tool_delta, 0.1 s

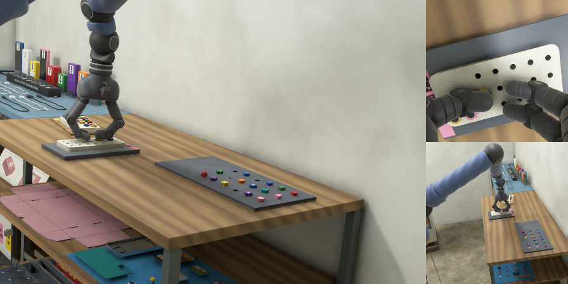R -288 397 1655, -7 100 -2, -93 -7 -35, 12, tips 0 -16 153, 15 19 160, -15 18 160. Base. Camera 429, 2 22 97, 100 -9 0

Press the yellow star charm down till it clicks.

R501500503498500500512t500488512i500500500m500500500 B500500500
